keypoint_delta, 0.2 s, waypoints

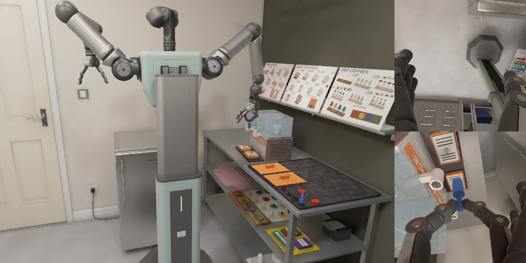R 365 433 1846, -4 93 37, -100 -3 -5, 3, tips 0 -12 145, 23 83 142, 0 9 147, -23 83 143. L -625 164 1677, 0 100 0, 96 0 30, 126, tips 0 76 145, 23 -74 147, 0 -74 147, -23 -74 147. Base. Camera 728, 0 27 96, 100 -1 0

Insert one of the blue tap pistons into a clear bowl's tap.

R496497543510500496519500503t500506498i500498501m500490496r500500500 L500500500 B500500500
